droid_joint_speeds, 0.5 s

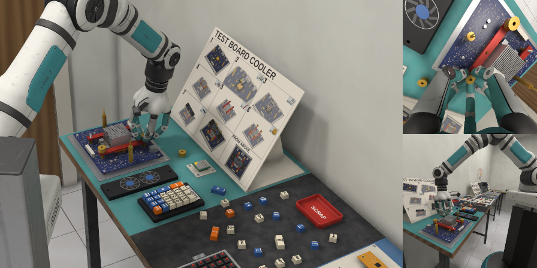R joints 29 45 88 10 56 -51, 575 -243 52, -5 20 -98, 96 26 0, 15, tips 0 -15 146, 16 -4 147, 10 13 147, -8 13 146, -13 -4 145. Torso joints 708. Base. Camera -953 -409 1085, 83 1 -56, 3 -100 4

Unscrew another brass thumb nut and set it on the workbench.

[0.00, 0.00, 0.00, 0.00, 0.00, -1.93, 1.00, 0.002, 0.001, 0.001, -0.002, 0.000, -0.002, 0.000, -0.004, -0.002, 0.001, -0.002, 0.000, -0.003, -0.004, 0.004, 0.000, 0.000, 0.000, 0.000]
